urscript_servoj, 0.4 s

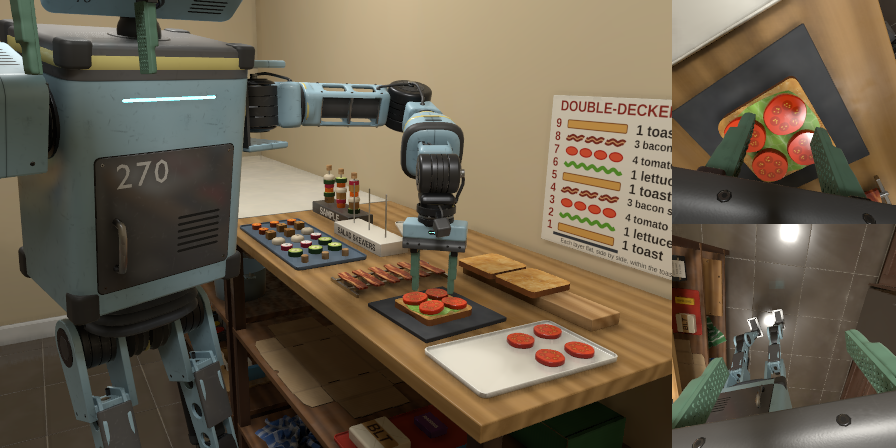R joints -11 141 48 102 -41 92 -135, 360 -240 467, 0 0 -100, 0 -100 0, 110. L joints 101 63 -110 110 83 -72 -14, 405 336 75, 0 0 -100, -89 -46 0, 53. Torso joints 508. Base. Camera 965 -525 457, -66 71 -25, 73 68 0
servoj([-0.1868, 2.4684, 0.8442, 1.7875, -0.7110, 1.6091, -2.3594]) # right
rq_move(0) # right
servoj([1.7545, 1.0942, -1.9166, 1.9253, 1.4562, -1.2559, -0.2467]) # left
rq_move(132) # left
set_torso([0.508])
set_base([0.000, 0.000, 0.0000])

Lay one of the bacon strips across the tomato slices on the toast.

servoj([-0.1761, 2.4664, 0.8469, 1.7999, -0.7071, 1.6089, -2.3500]) # right
servoj([1.7563, 1.1050, -1.9178, 1.9387, 1.4510, -1.2545, -0.2434]) # left
set_base([-0.041, 0.015, 0.0000])
